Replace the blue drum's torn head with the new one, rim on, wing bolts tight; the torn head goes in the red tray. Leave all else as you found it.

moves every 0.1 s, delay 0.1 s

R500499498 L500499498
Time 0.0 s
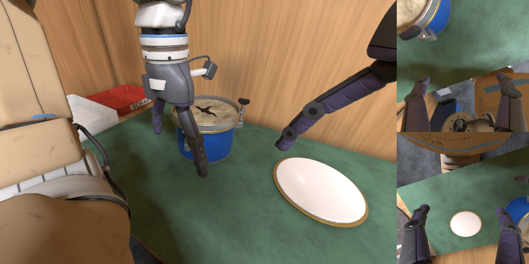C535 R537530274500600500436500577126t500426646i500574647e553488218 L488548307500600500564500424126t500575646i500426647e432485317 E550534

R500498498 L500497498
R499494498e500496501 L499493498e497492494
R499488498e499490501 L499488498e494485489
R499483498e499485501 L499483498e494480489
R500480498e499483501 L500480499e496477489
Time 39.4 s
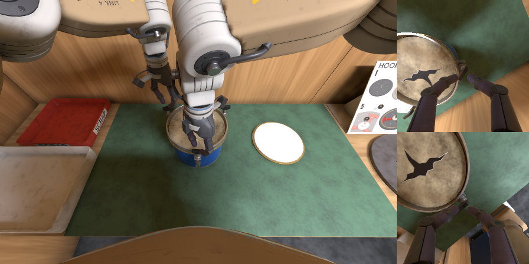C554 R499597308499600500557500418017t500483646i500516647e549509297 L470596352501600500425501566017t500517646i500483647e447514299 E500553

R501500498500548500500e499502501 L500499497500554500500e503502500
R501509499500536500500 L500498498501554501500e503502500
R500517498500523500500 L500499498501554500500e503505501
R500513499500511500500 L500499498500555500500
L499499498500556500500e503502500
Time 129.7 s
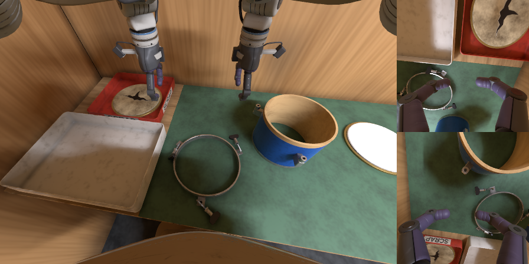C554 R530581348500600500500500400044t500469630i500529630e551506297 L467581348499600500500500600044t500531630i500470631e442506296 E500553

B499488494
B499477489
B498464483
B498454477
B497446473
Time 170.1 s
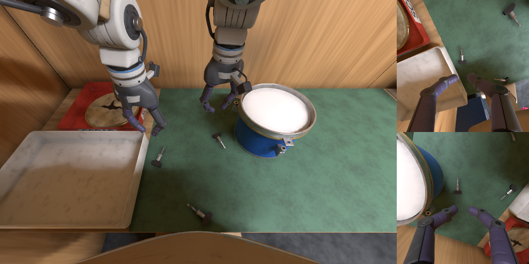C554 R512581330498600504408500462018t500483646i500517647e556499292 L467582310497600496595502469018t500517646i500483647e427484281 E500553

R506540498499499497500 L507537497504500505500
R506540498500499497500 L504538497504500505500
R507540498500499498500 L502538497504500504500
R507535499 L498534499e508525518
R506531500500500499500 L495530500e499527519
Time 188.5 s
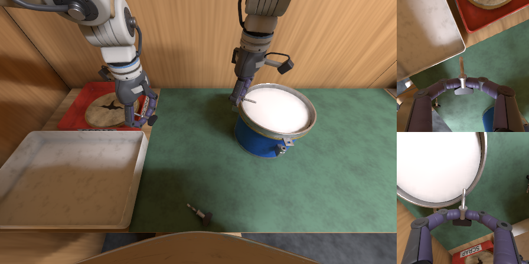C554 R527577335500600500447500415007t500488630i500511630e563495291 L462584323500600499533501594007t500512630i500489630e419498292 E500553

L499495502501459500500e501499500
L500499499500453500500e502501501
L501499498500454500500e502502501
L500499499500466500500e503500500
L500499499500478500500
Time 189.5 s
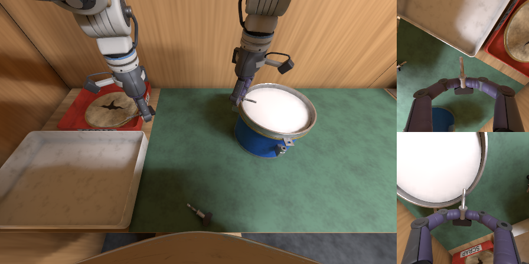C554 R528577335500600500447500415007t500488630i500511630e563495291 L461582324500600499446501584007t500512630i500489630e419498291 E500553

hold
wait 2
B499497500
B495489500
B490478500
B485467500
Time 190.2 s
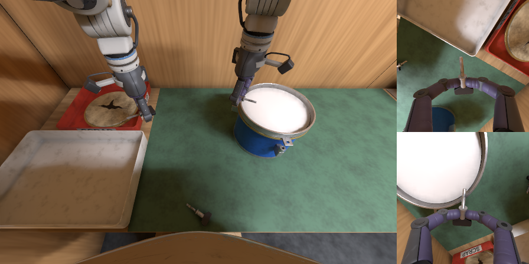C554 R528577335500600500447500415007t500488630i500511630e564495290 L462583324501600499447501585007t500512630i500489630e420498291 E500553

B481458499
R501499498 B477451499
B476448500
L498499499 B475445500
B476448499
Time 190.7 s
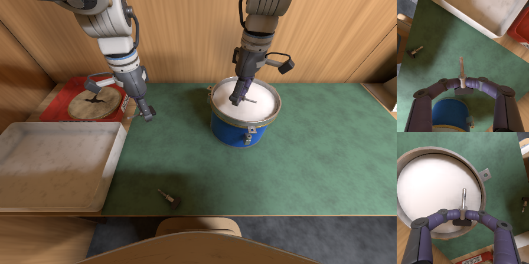C554 R528577335500600500447500415007t500488630i500511630e563495291 L461582324501600499447501585007t500512630i500489630e420498291 E500553

B479453499
B481459500
B486470500
B491480499
hold
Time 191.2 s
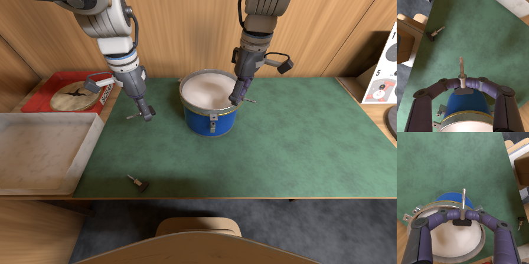C554 R527577335500600500447500415007t500488630i500511630e562495291 L461582324500600499447501585007t500512630i500489630e418498292 E500553

hold
hold
hold
hold
hold
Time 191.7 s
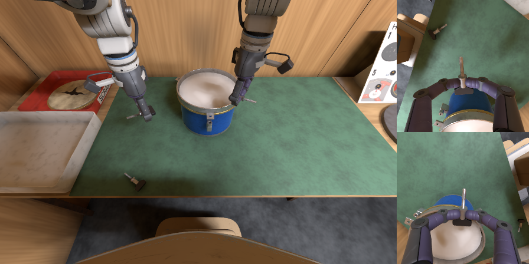C554 R528577335500600500447500415007t500488630i500511630e563495291 L461582324501600499447501585007t500512630i500489630e419498291 E500553

hold
R500499500 L500499500
R501498504503500504500 L502497505503500496500
R503497508505500508500 L504495511505500492500
R505495513507500512500 L506494517507500488500
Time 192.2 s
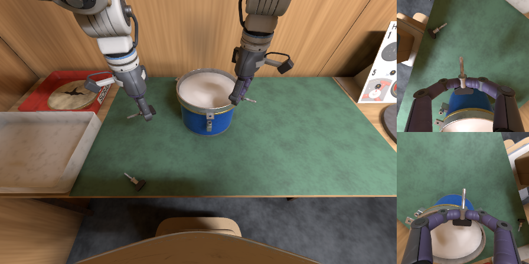C554 R528577336498600501447500415007t500488630i500511630e565495291 L462582325503600501447501585007t500512630i500489630e418498291 E500553

R506495517509500515500 L507493522509500486500
R506494519511500516500 L507492524511500484500
R505494520511500516500 L508492525511501484500
R505494520511500517500 L507492525511501484500
R506495520510500517500 L507493525511500484500
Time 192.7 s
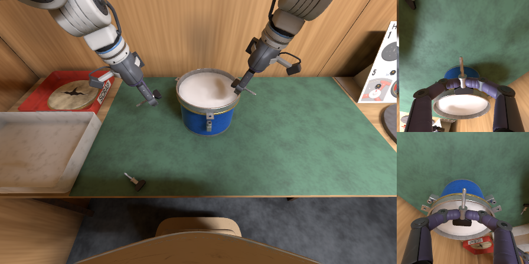C554 R529575346473595517448500415007t500488630i500511630e585499291 L466579338527595517447500585007t500512630i500489630e405503291 E500553

R506495519510500516500 L508493524511500483500
R505495520511500516500 L507493524511500483500
R505496520511500516500 L507493525511500483500
R505496519511500516500 L508493525511500484500
R505496520511500517500 L508494525511500484500e488523501
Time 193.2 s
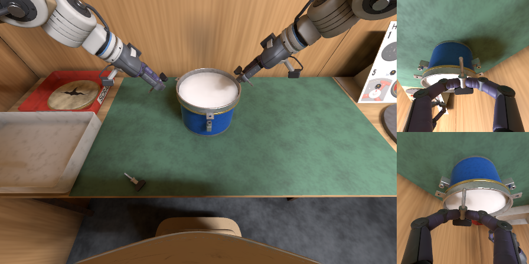C554 R531573358447578533448501415007t500488630i500511630e604510290 L470575352553578533447499585007t500512630i500489630e393514290 E500553

R505496520511500517500 L508494525511500483500
R504496520511500517500 L508494524511501483500
R504496519511500517500 L508494524511501483500
R502498515510499516500 L508496520511500483500
R501500512510500516500 L508498515511500484500
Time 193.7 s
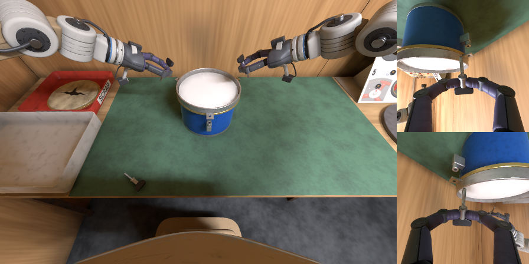C554 R533571369427551546447501415007t500488630i500511630e614525288 L475572366572552545448498585007t500512630i500489630e388527291 E500553

R498501508510500516500e502530502 L509500510510500484500
R497502505510500516500i500495497 L510501508510500484500
R495503504511500516500 L510503507510500484500
R495504504511500516500 L510503506511500483500
R496504503509500514500 L508503504510500485500
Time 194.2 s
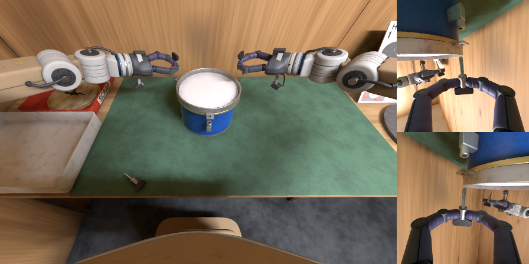C554 R532571375417520552447501415007t500488630i500511630e616540288 L480572374583521552447498585007t500512630i500489630e389543292 E500553

R496503501507500511500 L507502503507500489500
R497501499505500507500 L504500501504500493500
R497499498503500504500 L502499499503500496500
R499498499
hold
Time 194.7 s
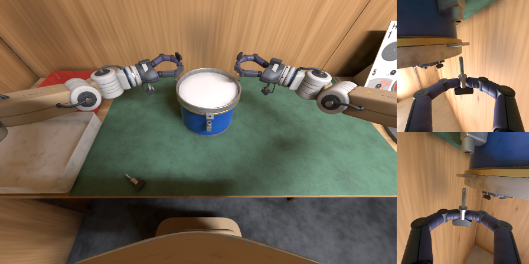C554 R530572376415499553447502415007t500488630i500511630e613552289 L483572376585501553447497585007t500512630i500489630e393555293 E500553

L500499499
hold
hold
R500501498500500501500 L499502498500500499500
R500504498501500502500 L498505498501500498500
R501506498501500503500 L498506498501500497500
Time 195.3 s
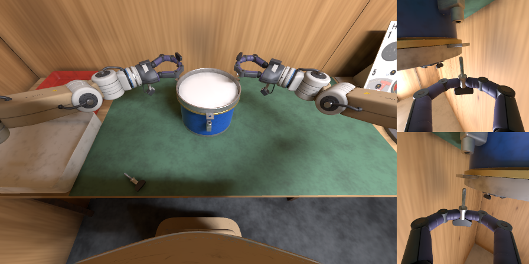C554 R530573376415499553447502415007t500488630i500511630e612553289 L483573376585500553447497585007t500512630i500489630e393556293 E500553

R501506498501500503500 L498504498501500497500
R500503498 L499502498
hold
L500499498
hold
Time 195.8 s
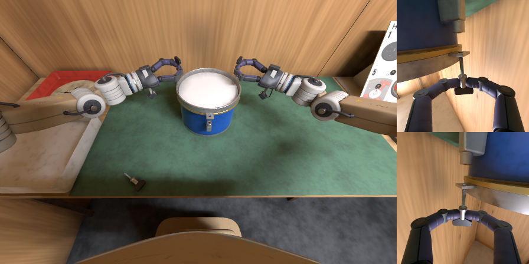C554 R531575376415495553447501415007t500488630i500511630e611556289 L482575375585496553447498585007t500512630i500489630e394559292 E500553

hold
hold
R499500498 L499501499
R499502498501500499500 L499503499501500501500
R500504498 L499504498
R500505499500500499500 L500505498500500501500
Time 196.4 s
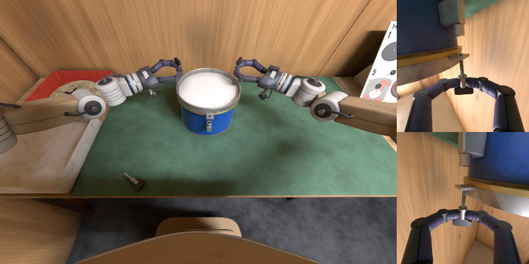C554 R531576376415495553447501415007t500488630i500511630e611557289 L482577375585496553447497585007t500512630i500489630e394560292 E500553

R500505499499500499500 L500505499
R500505498 L500504499499500501500
R500502498 L499502498
hold
hold
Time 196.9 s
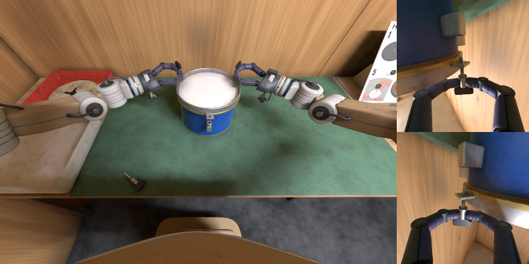C554 R531580376415496553447501415007t500488630i500511630e611558289 L482580375585498553447497585007t500512630i500489630e394560292 E500553

R500499499
hold
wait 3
R499498498
hold
hold
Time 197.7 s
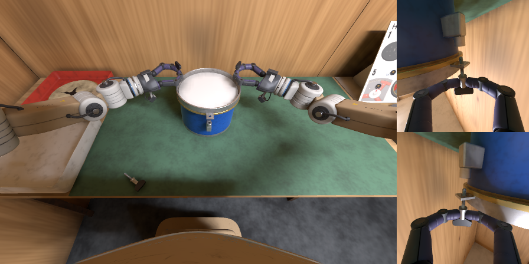C554 R531580376415496553447501415007t500488630i500511630e610558289 L482580375585498553447497585007t500512630i500489630e394560292 E500553

hold
Rt500502499i500497498 Lt500498499i500502499
Rt500499500i500499500 Lt500501500i500501500
Rt500498500i500502500 Lt500502500i500498500
Rt500496500i500504500 Lt500504500i500496500
Rt500490500i500511500 Lt500510501i500489500
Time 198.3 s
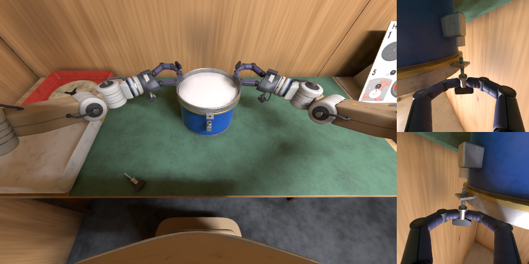C554 R531580376415496553447501415010t500486631i500512630e610558289 L482580375585498553447497585010t500514630i500488630e394560292 E500553

Rt500483500i500518500 Lt500517500i500481500
Lt500514500i500485500
hold
Ri500504500
hold
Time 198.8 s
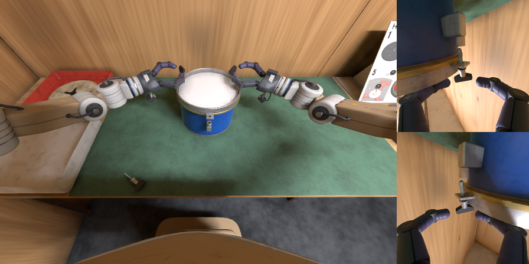C554 R531580376415496553447501415045t500469630i500530630e610558289 L482580375585498553447497585045t500532630i500470631e394560292 E500553

hold
hold
R508494493 L492495494t500490500i500512500
R515490488 L484491489e485491494
R517489485500500498500 L481490485500500501500t500494500i500507500
R516491485498500497500 L481492484499501503500t500498500i500504500
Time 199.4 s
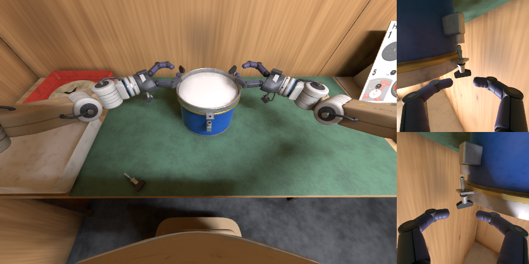C554 R534578373415497553447501415046t500468630i500531630e614556286 L479578373585498553447497585031t500524630i500477631e390558290 E500553

R514492482495500494500 L480494480496501507500
R512493479493500490500 L478497475494501512500t500498500i500502500
R510492476492499487500e519467484 L477499470492502515500t500497500
R511493474491499485500e517466483 L475499468491502517500t500499499i500503499
R511493474491499485500e514470483 L475499469491502517500t500498500i500501500
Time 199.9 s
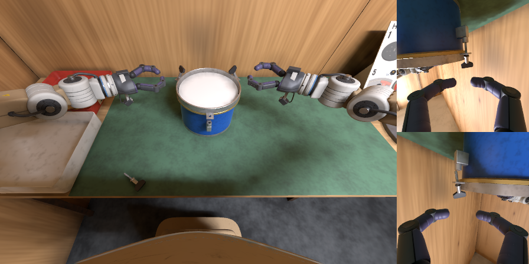C554 R541575364416513553447501416046t500468630i500531630e626544278 L468577362584516552448496585023t500521630i500481631e376547281 E500553

R511494475491499486500 L476500470491502517500t500499499i500503499
R511494475491499486500 L477499470491502517500t500499500i500499500
R511494475490500485500 L477500469491502517500
R510493474490500485500 L476499469491502517500
R509493475491499485500 L477499470491503517500
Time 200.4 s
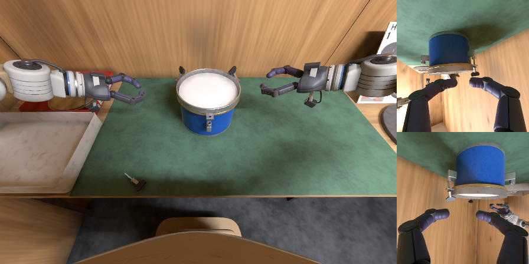C554 R548573350424543548447501415046t500468630i500531630e632532269 L455578345575548545451494587021t500519630i500482630e367533270 E500553

R508493477491499485500 L481501472491503517500
R506494480491500486500e493475502 L485503473492504518500
R502495484491500487500e489476508 L492505476493506517500
R499495487491500487500e486477512 L498507478494508517500e514478514
R497495489492500488500e484477514 L502508481494509517500
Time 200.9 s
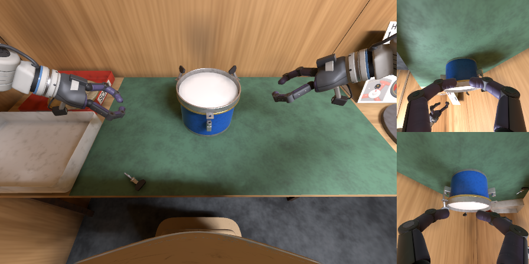C554 R552571339438567540447501415046t500468630i500531630e631521267 L445581330559574532459493591021t500519630i500482630e366525267 E500553

R496495489493500489500 L503509481494509517500
R496495489493500489500 L504509480495509516500
R496496489492500488500 L503509479495509516500
R496496489492500488500 L503509480495508517500
R496496489493500488500 L504510480495508516500
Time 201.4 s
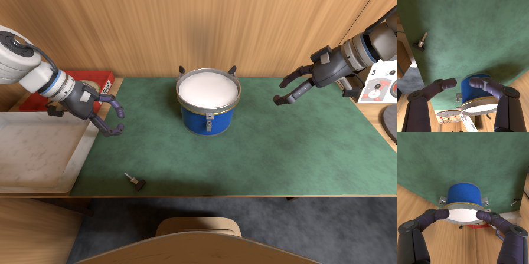C554 R551570333454584530447501415046t500468630i500531630e623510273 L446587320539591516476493597021t500519630i500482630e376514276 E500553

R496497489493500489500 L504510480495509516500
R495497489493500489500 L503510480495509516500
R496497489493500489500 L503510481496509515500
R496496489493500489500 L503511480496510514500
R496497490493500490500 L503512481497512511500
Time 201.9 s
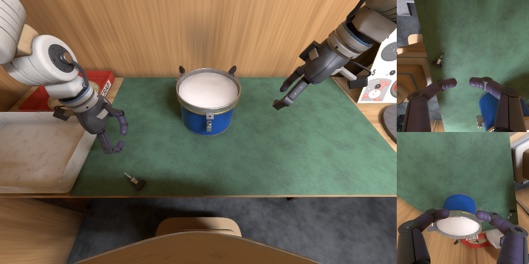C554 R549569327472594518447501415046t500468630i500531630e610499278 L447593309512599504494497600021t500519630i500482630e391507286 E500553

R496498492494500492500 L503514482498514507500
R495498493495500493500 L503517482499516503500
R495498493496500493500 L503518482500517501500
R496499493496500493500 L503518482500518500500
R496499493496499493500 L503518483500518500500e508508507
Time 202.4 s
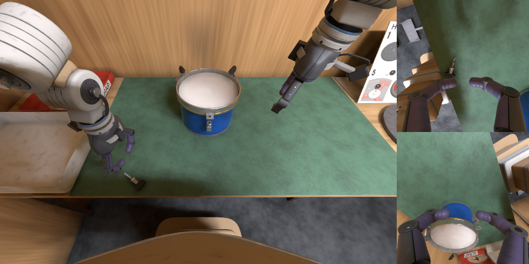C554 R548569323487599508447500415046t500468630i500531630e599494282 L449602300500600500521500598021t500519630i500482630e401508292 E500553

R497499494496500493500e476491502 L503518483500518500500
R497499494496500494500e477490501 L503517483500517500500
R497498495497500495500e481492501 L503516486500514500500
R498499496498500497500e486495501 L502515491500509500500
R500499498499500498500e491498500 L501515495500505499500
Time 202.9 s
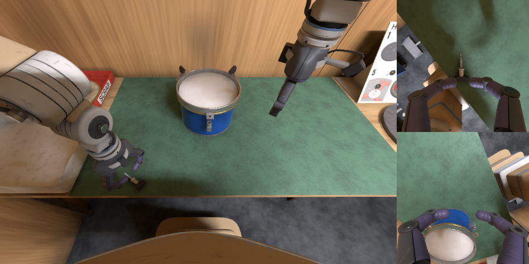C554 R546569320499600501447500415046t500468630i500531630e588489283 L450612291500600499550501586021t500519630i500482630e406513296 E500553

R500499499e496500501 L500513498
Re498500501 L500509499
L500503499
hold
L500499499
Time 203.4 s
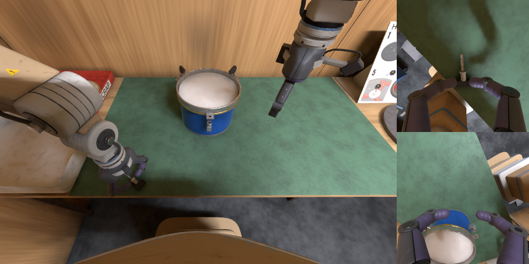C554 R546569320501600500447501415046t500468630i500531630e586488282 L450618290501600499554500584021t500519630i500482630e407519298 E500553

hold
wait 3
L500505499501499501500
L500512498501498501500
L500512499
L500508499
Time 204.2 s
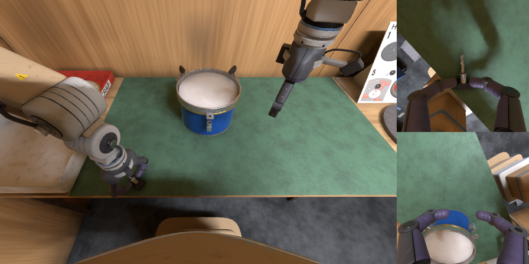C554 R546569320501600500447501415046t500468630i500531630e586488282 L450621290500600500553500585021t500519630i500482630e408521299 E500553

L500504499
hold
hold
Lt500495500i500504500
hold
Li500504500
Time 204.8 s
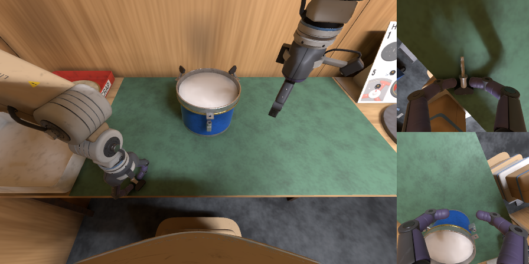C554 R546569320501600500447501415046t500468630i500531630e586488282 L450623290500600500553500585019t500518630i500482630e408523300 E500553

Lt500497501i500504501
Li500504501
Lt500497500i500505500
Lt500501500i500501500
Lt500499499i500503498
L500500499t500498498i500504497
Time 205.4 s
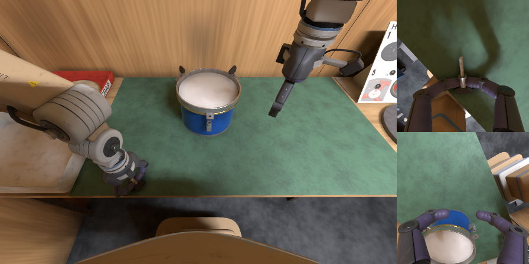C554 R546569320501600500447501415046t500468630i500531630e586488283 L450623290500600500553500585008t500513630i500488631e408523300 E500553

hold
Lt500497499i500504498
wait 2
L500497499
L500495499
L500492500
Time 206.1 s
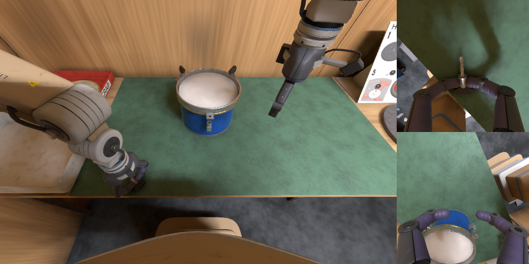C554 R546569320501600500447501415046t500468630i500531630e586488282 L450623290500600500553500585007t500512629i500489630e408523300 E500553

L500490501
L500490502
L500491504
L500494503
L500496501
